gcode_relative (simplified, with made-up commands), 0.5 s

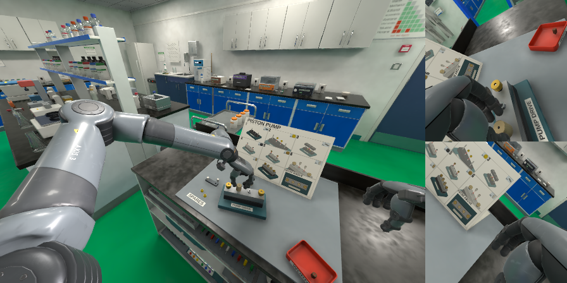R 515 -281 224, 0 0 -100, 100 0 0, 57, tips 17 10 124, 27 83 125, 6 84 125, -16 84 121. L 557 96 123, -2 8 -100, -39 92 8, 27, tips 17 -25 124, 25 -68 124, 6 -69 125, -13 -41 67. Base. Camera 132 36 583, 78 34 -52, 40 -92 0

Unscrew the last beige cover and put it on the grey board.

T2 G91 G1 X-2.2 Y2.4 Z-1.0 A0.6 B0.5 C-54.5 S26.7
